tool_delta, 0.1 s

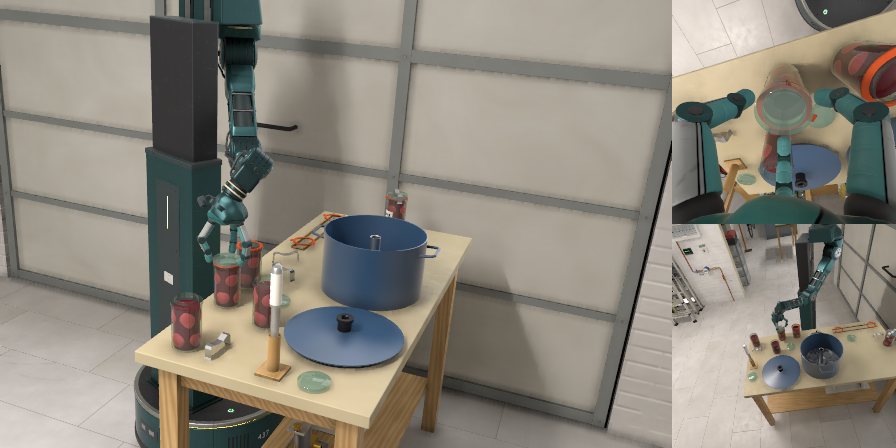R -228 658 1581, 0 100 0, 91 0 41, 75, tips 0 -45 153, 40 23 153, -39 23 153. Base. Camera 793, 2 33 94, 100 -7 0

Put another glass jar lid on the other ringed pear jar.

R509508478500500497507t500496500i502501500m496502500 B500500500
